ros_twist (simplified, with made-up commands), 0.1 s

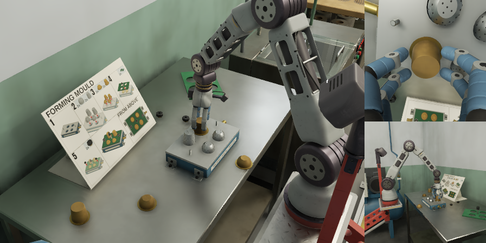R 748 -163 92, 4 0 -100, -34 94 -1, 46, tips 18 -31 146, 18 31 147, -18 31 147, -18 -31 147. Base. Camera 185 892 981, 42 -68 -60, -85 -52 0

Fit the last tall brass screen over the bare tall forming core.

twist: {linear: {x: 0.046, y: 0.131, z: 0.119}, angular: {x: 0.00, y: 0.00, z: -0.04}}
gripper: {position: 0.053}
thumb: {thumb_x: 0.000, thumb_y: 0.000, thumb_z: 0.000}
index: {index_x: 0.000, index_y: 0.000, index_z: 0.000}
middle: {middle_x: 0.000, middle_y: 0.000, middle_z: 0.000}
ring: {ring_x: 0.000, ring_y: 0.000, ring_z: 0.000}
cmd_vel: {linear: {x: 0.000, y: 0.000}, angular: {z: 0.00}}
